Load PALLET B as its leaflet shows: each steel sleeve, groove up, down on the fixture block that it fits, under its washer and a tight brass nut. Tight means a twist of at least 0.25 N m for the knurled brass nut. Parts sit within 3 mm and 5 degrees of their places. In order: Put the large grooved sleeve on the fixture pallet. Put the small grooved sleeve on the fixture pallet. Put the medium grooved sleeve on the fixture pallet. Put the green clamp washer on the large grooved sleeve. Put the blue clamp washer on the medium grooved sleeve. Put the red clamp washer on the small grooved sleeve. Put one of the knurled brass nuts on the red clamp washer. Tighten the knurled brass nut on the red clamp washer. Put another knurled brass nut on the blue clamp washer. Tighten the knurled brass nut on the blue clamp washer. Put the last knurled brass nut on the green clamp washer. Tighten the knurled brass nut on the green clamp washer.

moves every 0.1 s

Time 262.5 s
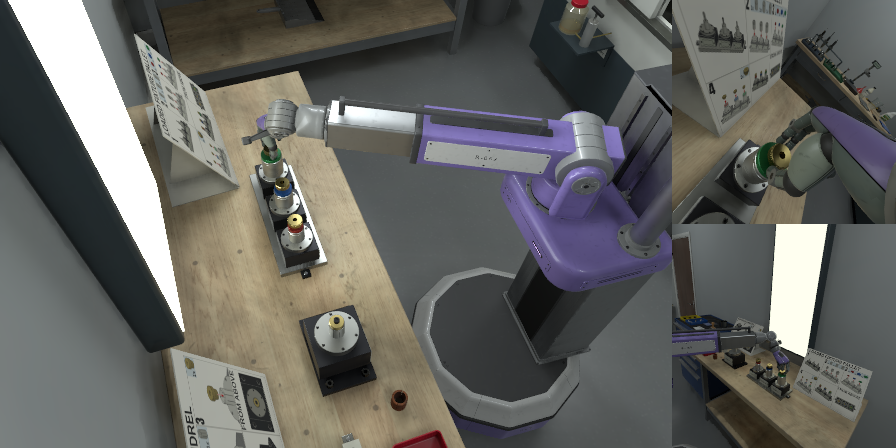C555 R457769496501600500453501588033t516523622i524571622m506571623r492529570l484530559e498719470

R500499500500437501500
R501498500500437502500i500501500
R501498500499437502500t500499500m500501500r500500502l500500503
R501498500499437502500m500501500r499501503l499501505
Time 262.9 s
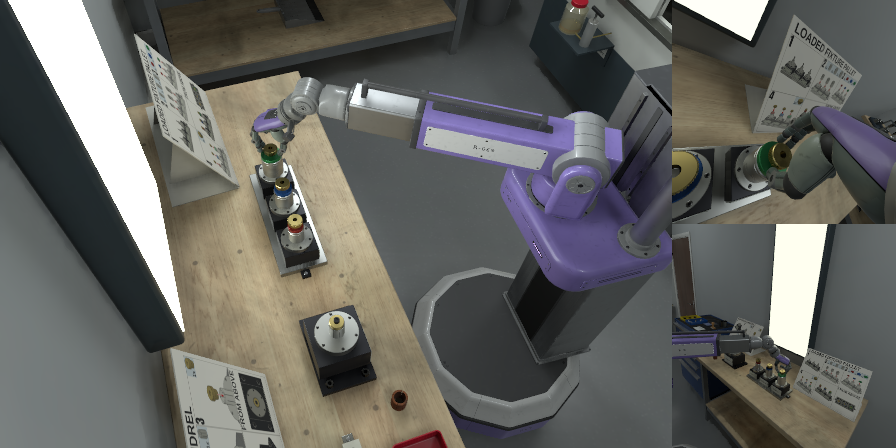C555 R457769496502600501403502525038t516521621i524574622m506574623r492529570l484530560e509719486

R500498500499436501500t499499500i500501500m500501500r499502505
R500498500498436501500r499502505l499502507
R499498500498438501500t499501500m500499500r500501505l499502508
R500498500498446501500t500505500i500496500m500495500
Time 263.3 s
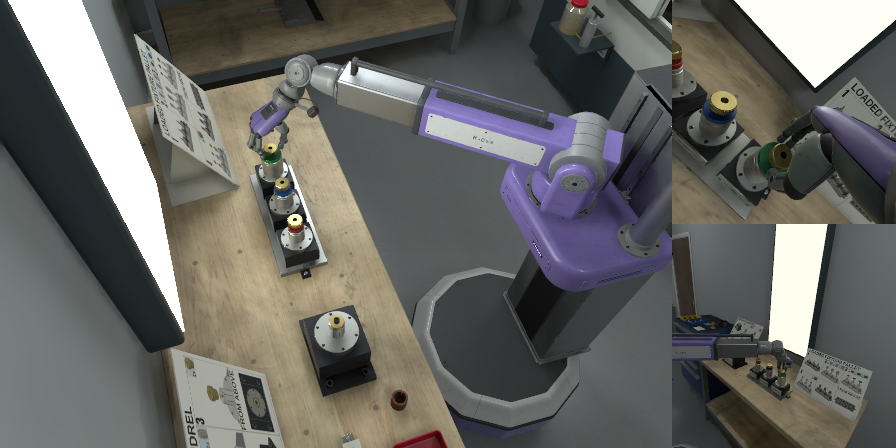C555 R458769496501600501417502445039t515520621i524574622m506574623r491531576l482531567e502719504

R500498500498456501500t500508500i500493500m500492500
R500498500498473501500t500509500i500491500m500495500
Rt500498500i500498500m501500500
R500498499499497500500t499501500i500502501m500499500
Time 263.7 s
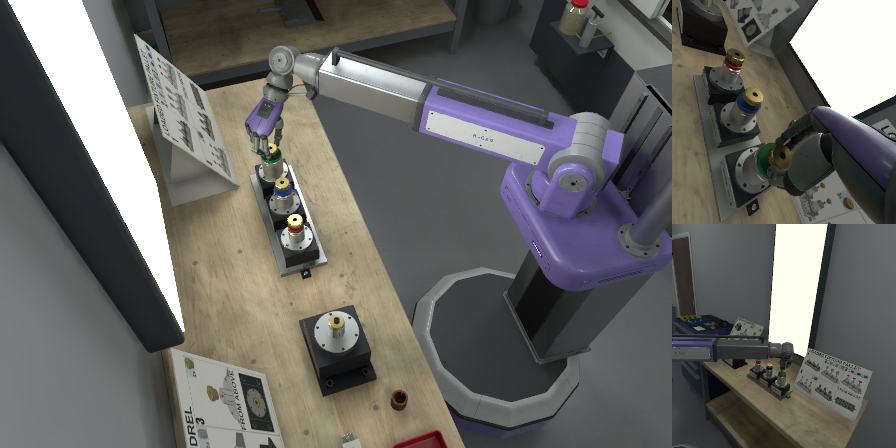C555 R457769496500600500446500416031t516523622i524568623m506570623r491531578l482532570e493719511

Rt501518495i499495499m500490497r500500497l501500499
Rt503535486i498485496m499481493r500499496l502499496
R501499500500507500500t504539482i498482494m499480491r500499496
R500499499500520500500t505541479i497482494m499478490r500499496l502499496
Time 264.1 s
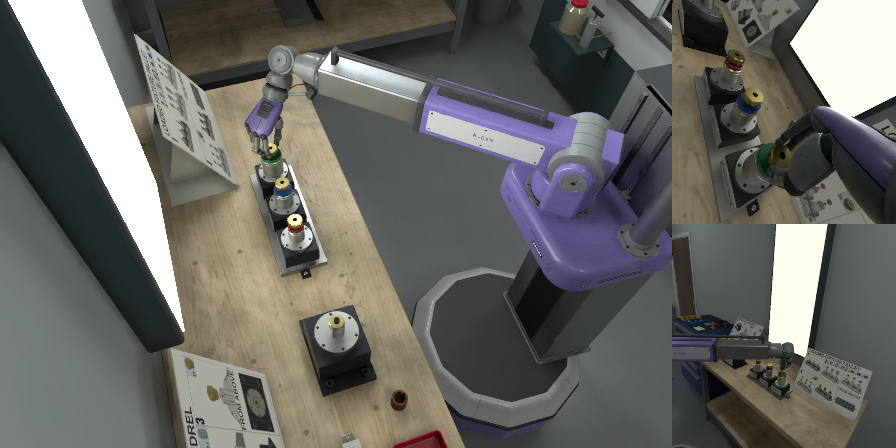C555 R457769496501600500444500417027t516525622i524567622m506568623r492530575l483531567e493719511

R500498499500533501500t505542478i497481494m499477489r500499496l502499496
R500498499500543501500r500499496l501499496
R500498500500548501500r500499496l501499496
R499498500501550501500t504539480i498481494m502479490r500499496l501500497
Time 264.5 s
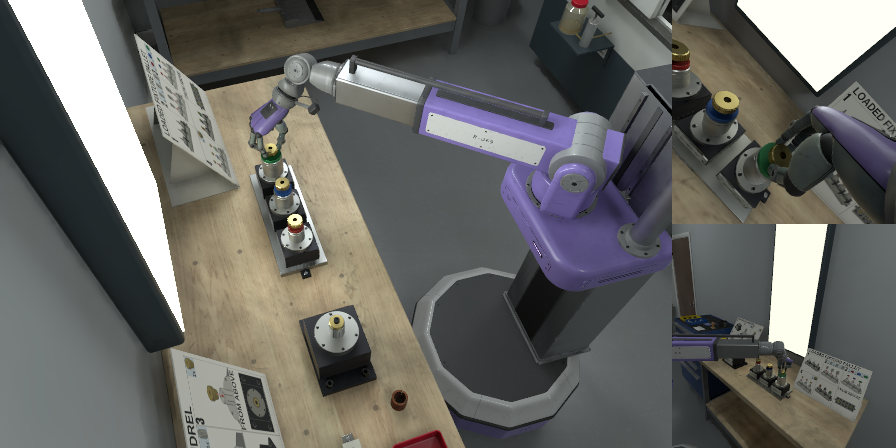C555 R458769496501600499410500456026t516526622i524567622m503567622r492529571l484530562e504719502

R499498500501551501500t503537482i498482495m502481491r500499496l501500497
R499498500501551501500t503535484i497483496m501481492r500499496
R500498500500551501500t503533485i497485496m499482492r500499496l500500498
R500498501501550500500t503532486i497486496m500483493r500500496l500501499
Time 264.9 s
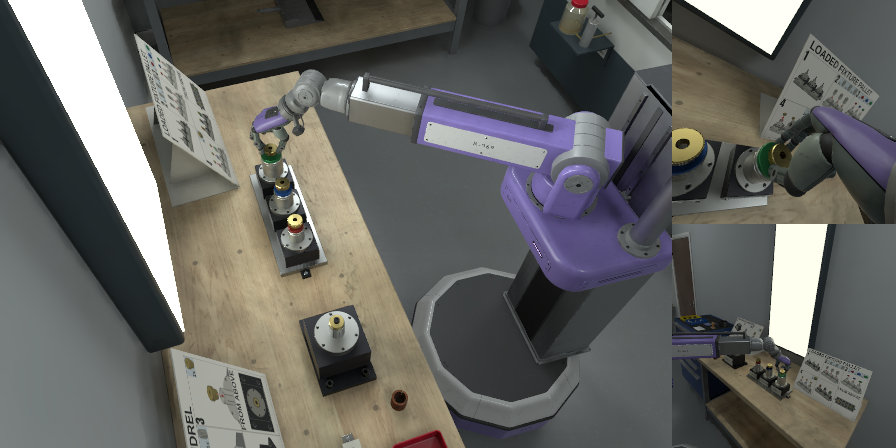C555 R457769496501600499402501521027t515526622i524567623m505568623r492528568l484530559e509719487

R500498501501547500500t503529488i498487496l500501499
R500498501501543500500t503528489m501484494r500500497l500501499
R501498501501538501500r500500497
R501498501501534500500t504530488m500483493
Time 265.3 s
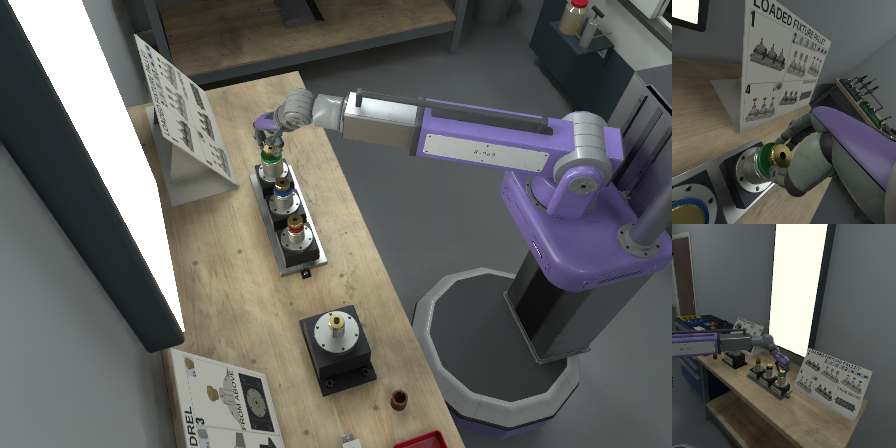C555 R457769496500600499430501572027t514525622i524567622m506568623r492528565l483531557e504719475

R501498501501531500500t505531487i498486497r500501498
R501498502500529500500t506532486i497486496m499481492
R502498502500527500500t507533485i497486496
R502498502500525499500
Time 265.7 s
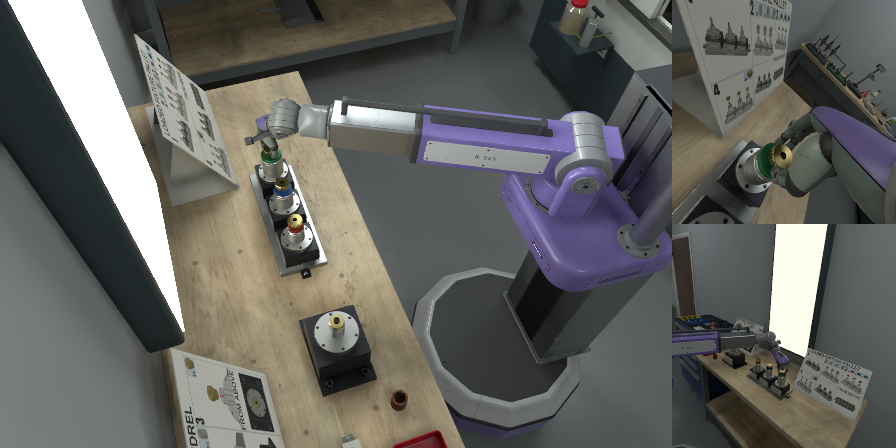C555 R457769496499600500459500591027t512525621i524566622m506569623r492529564l483531556e496719469

R503498502500523499500t509533486
R503498501500522499500
R503498501500518499500t511533485
hold
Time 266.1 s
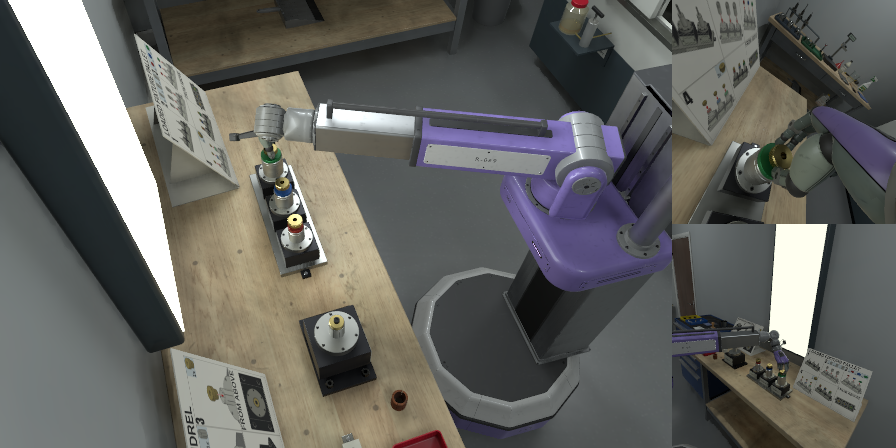C555 R457769496500600500487500599027t510525621i525566622m505569623r492529564l483531556e489719467

R503498501500504500500
Rt514533485
hold
Rt511526490i497490497m500485494
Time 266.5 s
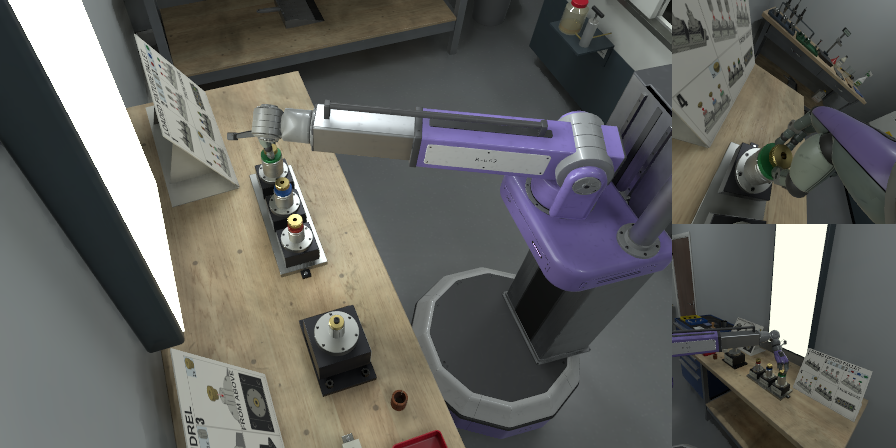C555 R457769496499600500493500600027t510525621i525566622m506569623r492529564l483531556e488719466

R503498501500499499500t504509498i499496499m500495498
R503498501500496499500t499500500i500501500m500501500r500499500
R503498502500495500500t499499500r500499500
R503499501499494500500m500501500r500500499
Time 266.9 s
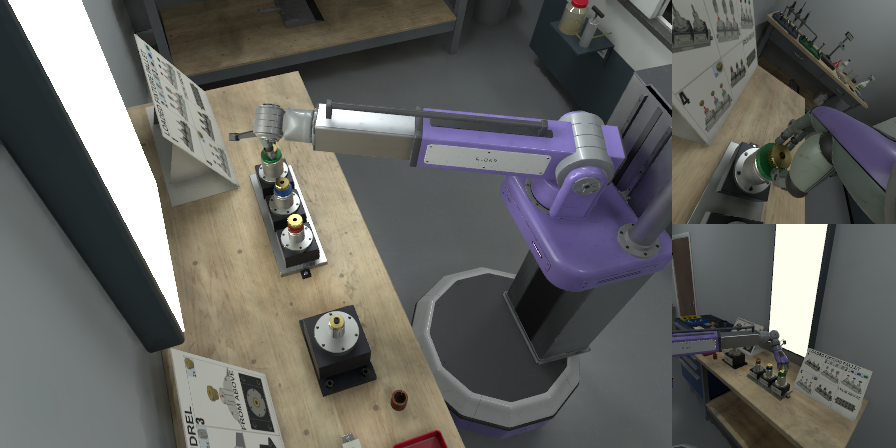C555 R457768497500600501488499599031t510523622i525568622m506570623r493528564l483531556e490719467

R501500500499494500500t500500499i499500500m500501500r500501500
R501498500500493500500t500499499i500502500m500503500
R501491500500495500500t502494500i500508501m500506500r500500503l500500503
R503482500500495500500t504490500i499514500m500509500r499501507l500500505
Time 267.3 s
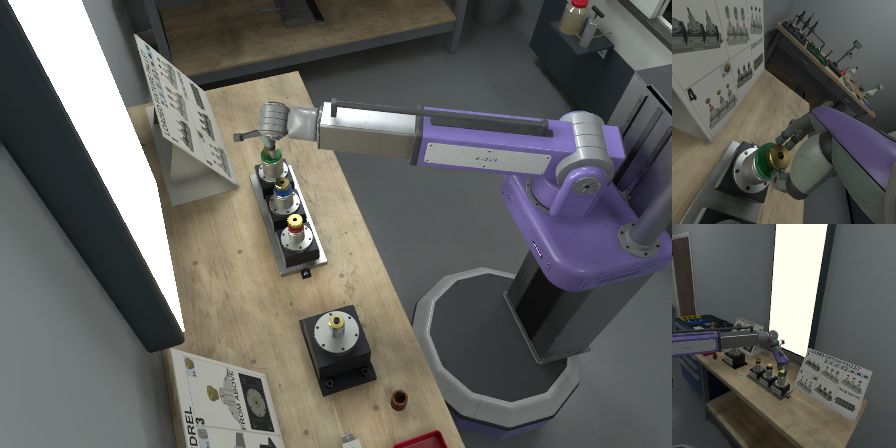C555 R457768497500600500480500598036t510521621i525571623m506573623r493529565l483531557e492718467

R511472497500494500500t504490501i499514501m500510500r499501506l499501510
R521464495500492500500t503491501i499513500m500511500l500500506
R532460491500490500500t502491500i500511499m500511499r500501503l500500506
R538461490500490500500t501493500i500507499m500508500r500501503l500500505
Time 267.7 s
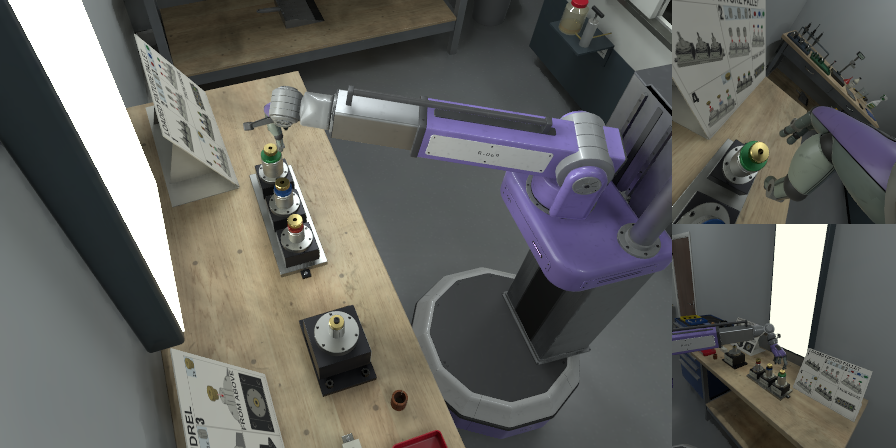C555 R464755495500600500471500596063t514509622i524588623m506586623r492530572l482531565e501707467

R538466490500490500500i500503500r500501503l500501506
R534471491500491500500i500499500r499501503l500502504
R526480494499493500500r499500502l500501502
R516489496499495500500r500500502l500501501
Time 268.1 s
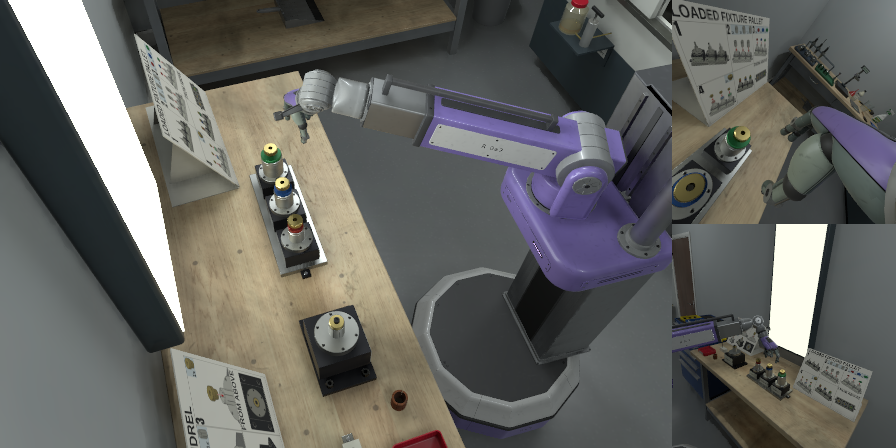C555 R477744491500600500459500591070t515505622i524590623m506591623r491531577l482532570e517699465

R508495499r500500501
hold
hold
hold
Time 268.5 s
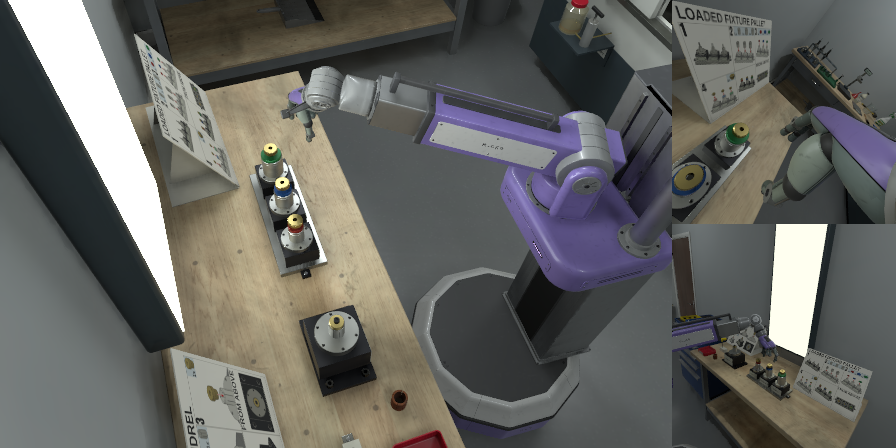C555 R479743491500600500457500590070t515505622i524590623m506591623r491531578l481532570e519698465

hold
hold
hold
hold
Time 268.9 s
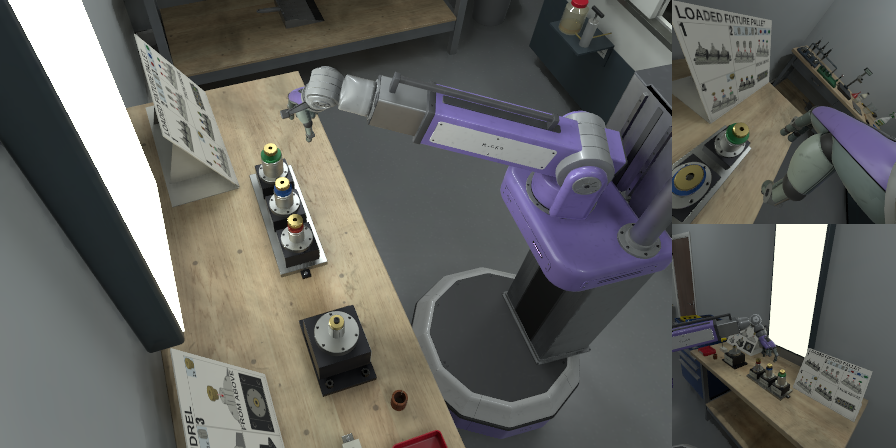C555 R479743491500600500457500590070t515505622i524590623m506591623r491531578l481532570e519698465

hold
hold
hold
hold
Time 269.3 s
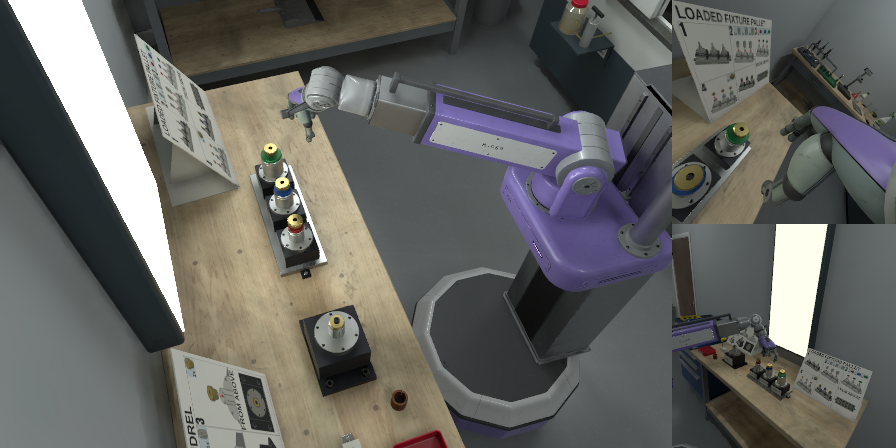C555 R479743491500600500457500590070t515505622i524590623m506591623r491531578l481532570e519698465

done
